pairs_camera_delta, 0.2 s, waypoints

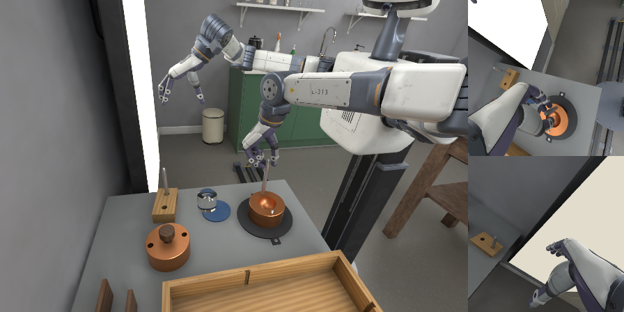R -159 -174 729, -7 84 54, -97 7 -22, 96, tips 15 -12 123, 21 106 124, 4 106 125, -13 107 122, -28 104 102. L 94 18 647, 36 84 41, 82 -8 -56, 18, tips 15 -31 124, 24 -63 126, 6 -63 125, -10 -41 66, -21 -39 60. Camera 529, 7 -84 -54

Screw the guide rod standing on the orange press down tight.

R: position x=+0 y=+0 z=+0 | L: position x=+0 y=-1 z=+0 rotation rx=+1.4 ry=-24.0 rz=-15.3 grip=+1 thumb thumb_x=+0 thumb_y=+0 thumb_z=+0 middle middle_x=+0 middle_y=+0 middle_z=+0 ring ring_x=+0 ring_y=+0 ring_z=-1 little little_x=+0 little_y=+0 little_z=-1
